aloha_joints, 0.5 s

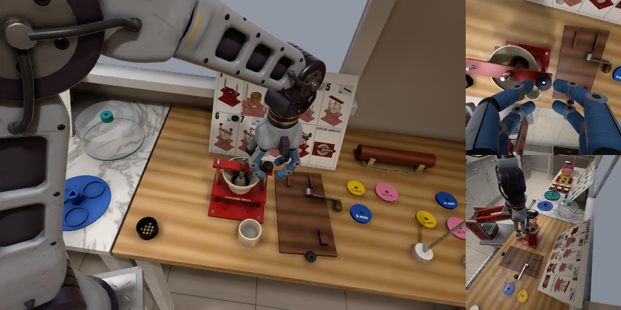R joints 66 15 107 0 57 31, 499 -450 204, 0 -1 -100, -13 -99 1, 28, tips 18 -22 146, 18 22 146, -18 21 146, -18 -21 146. Torso joints 345. Base. Camera 126 -239 708, 63 -20 -75, -23 -97 7
[1.160, 0.266, 1.872, -0.003, 0.997, 0.547, 0.22, 0.018, -0.022, 0.146, 0.018, 0.022, 0.146, -0.018, 0.021, 0.146, -0.018, -0.021, 0.146, 0.345, 0.000, 0.000, 0.000]

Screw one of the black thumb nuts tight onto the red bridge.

[1.157, 0.310, 1.807, -0.004, 1.018, -0.658, 0.22, 0.018, -0.022, 0.146, 0.018, 0.022, 0.147, -0.018, 0.022, 0.146, -0.018, -0.022, 0.146, 0.345, 0.000, 0.000, 0.000]
